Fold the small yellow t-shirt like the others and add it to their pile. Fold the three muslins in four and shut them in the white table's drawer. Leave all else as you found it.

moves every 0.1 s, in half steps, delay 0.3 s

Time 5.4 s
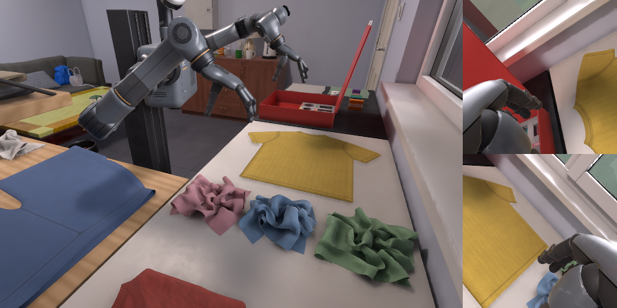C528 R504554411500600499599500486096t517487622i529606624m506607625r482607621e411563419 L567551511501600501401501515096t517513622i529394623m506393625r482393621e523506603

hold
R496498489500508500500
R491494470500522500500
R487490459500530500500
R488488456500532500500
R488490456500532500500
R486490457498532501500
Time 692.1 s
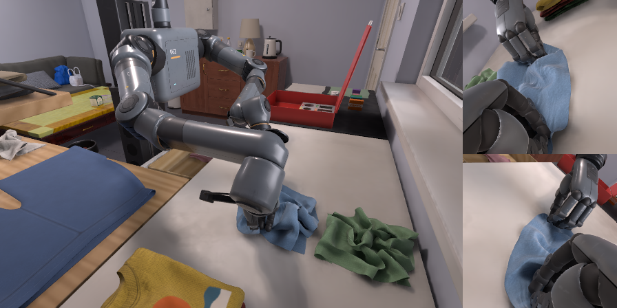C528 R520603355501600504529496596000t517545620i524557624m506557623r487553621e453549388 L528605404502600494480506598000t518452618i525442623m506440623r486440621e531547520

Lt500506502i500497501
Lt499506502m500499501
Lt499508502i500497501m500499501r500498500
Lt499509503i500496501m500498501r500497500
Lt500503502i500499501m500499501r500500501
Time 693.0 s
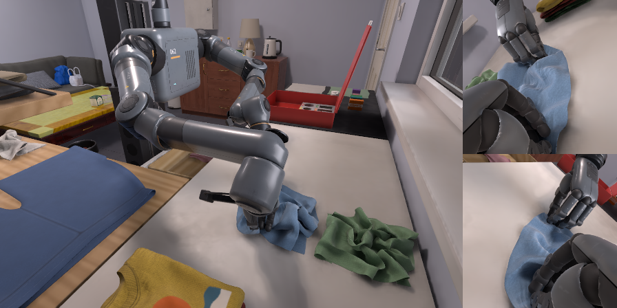C528 R520603355501600503529496596000t517545620i524557624m506557623r487553621e453549388 L528605404502600494480506598002t518458621i525440624m506439624r486441621e531547520

Lt503481490i499513495m500507498r500502500
Lt504480489i499514494m500507497
L500508500t504479488i499515493m500508496r500502500
Lt504479488i499515493m500509496
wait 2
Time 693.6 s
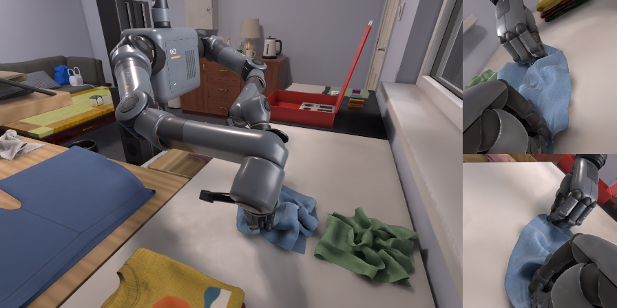C528 R520603355501600503529496596000t517545620i524557624m506557623r487553621e453549388 L528605404502600494480506598000t517451619i524444623m506441623r487445621e531547520

hold
Li499516493
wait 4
R497502502498504501500 L501500502r500501500
R495494503498506501500 L502492503501498502500
R494488506501508502500 L502484503500496500500m500510496
R493482509501508502500i499482492m500490496 L500478504t505480489
R493482509500508500500t505519489r500499500 L500478504500498500500
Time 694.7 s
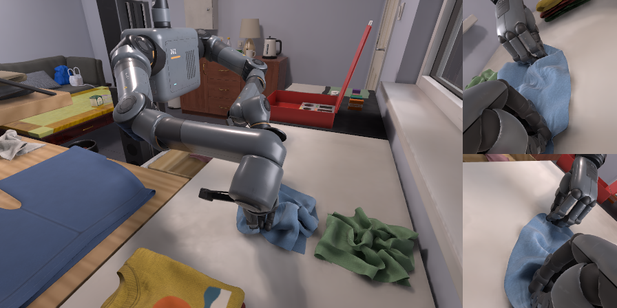C528 R519602355501600503531497595000t516548619i524556624m506557624r487553621e450550388 L528605404501600494480506598000t516449618i524444623m506441624r487446621e531547521

R495482508500508500500 L500480504500496500500i499517493
R495482508500508500500i499484493m500489495 L500482504t505480488m500511495r500501500
R495482508500508500500t506519489m500488494 L500480504500498500500
R495482508500508500500 L501480506t505479488
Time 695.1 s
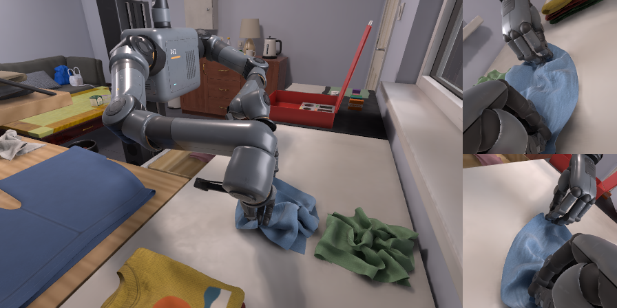C528 R518598357501600503537497593000t515552618i524553623m506558625r487552621e444551387 L528600405502600494477506597000t516449618i524444623m506441624r487446621e532546522

R495482508500508500500r500499500 L500482504500498500500i499518492
Ri499484492 L499490503
R498498501502502499500 L498496501500498500500
Lr500501500
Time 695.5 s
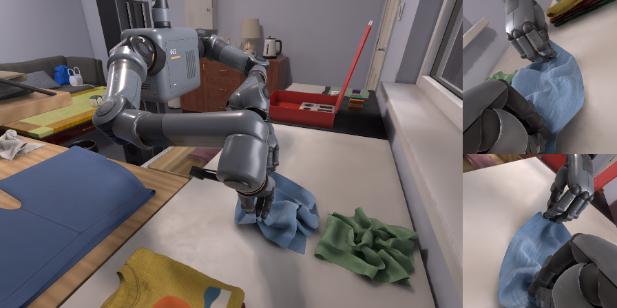C528 R517594358501600502543498590000t515552618i524553623m506558625r487551621e439551386 L529596406502600494476506597000t516449619i524444624m506441624r487447621e533544523

Lm500512495
R502498503 L501498502
R506488513500504500500 L508490514
R510480524500508500500 L517480525500498500500t505478487
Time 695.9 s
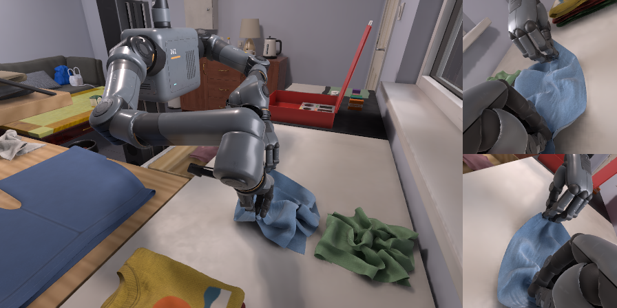C528 R517594358501600503543497590000t515552618i524553623m506558625r487551621e439551386 L529595406502600494475506597000t516449619i524444624m506442625r487447621e534544523

R511476531500508500500 L521474532
R512474532500508500500 L521472532500498500500
R511476531500508500500 L520474530500498500500
R513478529500508500500m500487494 L520476530e516482530
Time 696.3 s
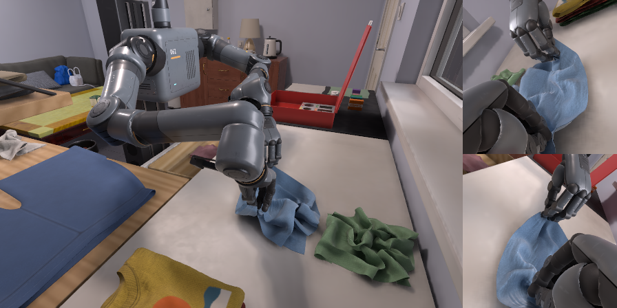C528 R519591363501600503547497588000t515552618i524553623m506558625r487551621e436551386 L532591411502600494474507596000t516449619i524444624m506442625r487448621e536543527

R513476529502508499500 L520476530500498500500
R513474529502510499500 L520474530500496500500
R511476531500510500500t506520489 L520474530
R511476531500508500500 L520474530501498502500
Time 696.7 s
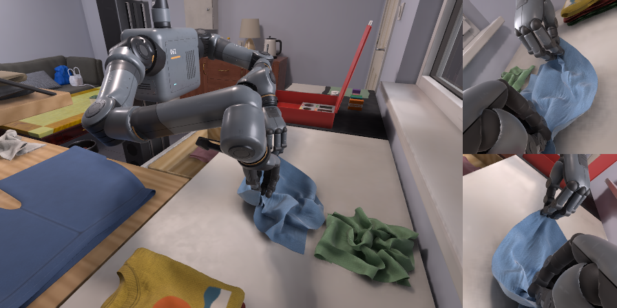C528 R521585369501600503553497585000t515552618i524553623m506558625r487551621e434552385 L536586417502600493473507596000t516449619i524444624m506442625r487448621e539539534

R513476529501508497500 L520474530500498500500
R513476529501508497500i499483492 L520474530500498500500
R510476529500508500500 L520476530500498500500
R510474529500508500500 L522474529500498500500
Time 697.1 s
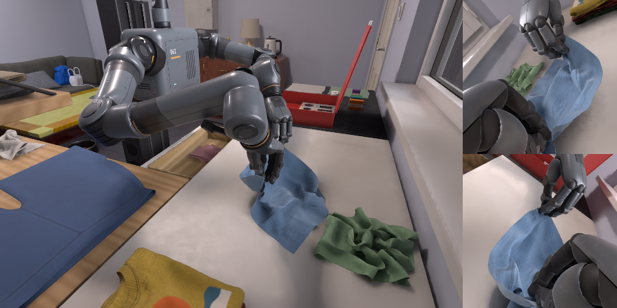C528 R524580376502600503558497581000t515552618i524553623m506558626r487551621e432552385 L541580424502600493471507595000t516449619i524444624m506442625r487448621e542537541

R517474527502508499500m500486493e502492496 L524476528500496500500
R522476524502508499500t506520488 L525474527
R523476523502508499500r500499500 L526474524500498500500
R523474523502510499500 L528474523499496498500e504482526
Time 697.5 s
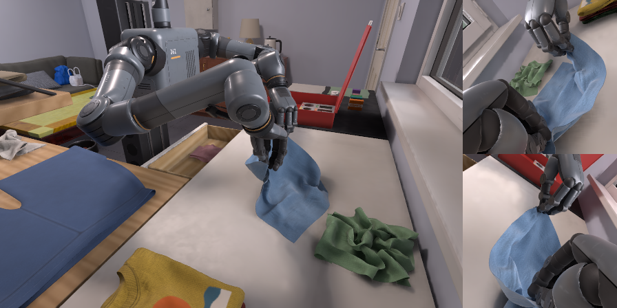C528 R527574382502600503563496577000t515552618i524553623m506558626r487551621e432551385 L546575430502600493469507595000t516449619i524444624m506442625r487448621e543535547

R523474523501510497500 L526474524497496499500e504480526
R523474523501508497500 L526476524
R523476523502508499500 L527476526499498498500
R525474522502508499500 L527476526499496498500
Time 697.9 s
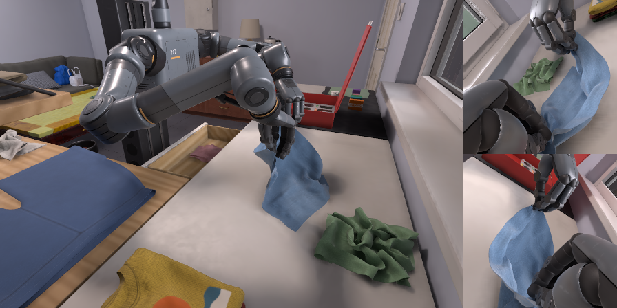C528 R532569387504600503569495573000t515552618i524553623m506558626r487550621e435550385 L551569435503600492466509594000t516449619i524444624m506442625r487448621e544531553

R523474523502508496500 L526476524497496499500
R523474523502508496500 L526474524
R522476522502508499500 L527474526500496500500
R523474523502510499500 L526474524499496498500
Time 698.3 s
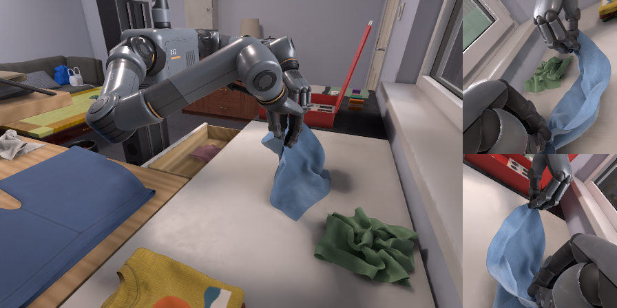C528 R538563392505600504573493568000t515552618i524552623m506558626r487550621e438549385 L557563441504599490464510593000t516449619i524444624m506442625r487448621e544528558

R523474523501510497500 L526476524
R523474523501508497500 L526476524497498499500
R521476523502508499500 L529474525497496499500
R522474522502508499500 L527476526
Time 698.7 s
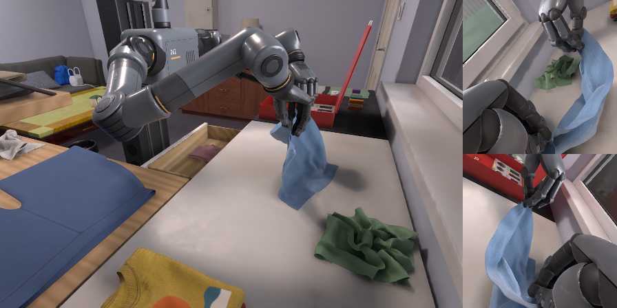C528 R543558397507600505577492563000t515552618i524552623m506558626r487550621e442548385 L563558446505599490463511592000t516449619i524444624m506442625r487448621e544526563

R523474523501508497500 L526474524499496498500
R523474523501508497500 L528476523
R526476517501508497500 L529476517498498501500
R531478512501508497500 L532476514498498501500
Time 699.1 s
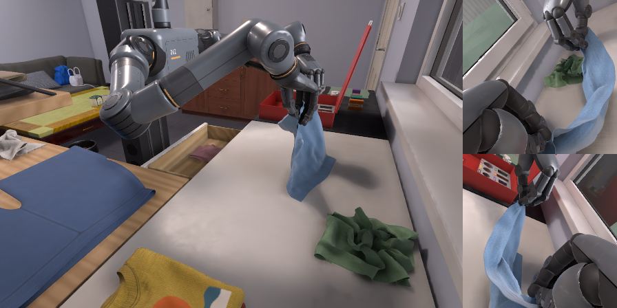C528 R548552402508600505581490558000t515552618i524552623m506558626r487550621e447547386 L569552451506599488460513591000t516449619i524444624m506442625r487448621e543524568

R531478509501508497500 L533478513499498498500
R531478509503508498500 L533478513
R531476509502510496500 L533476513
R531476509501510497500 L532476511497498499500
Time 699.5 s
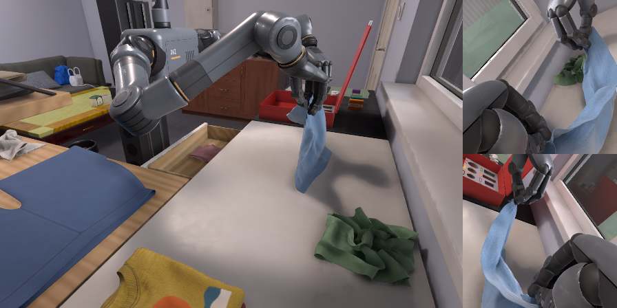C528 R555547405510599506584489553000t515552618i524552623m506558626r487550621e453545387 L576547455506599487459514590000t516449619i524444624m506442625r487448621e543522569

R531478509501508497500e515494505 L532478511e499486503
R531478509501508497500e525484506 L533478513
R531478509501508497500 L533476513499498498500
R531476509501508497500 L533478513
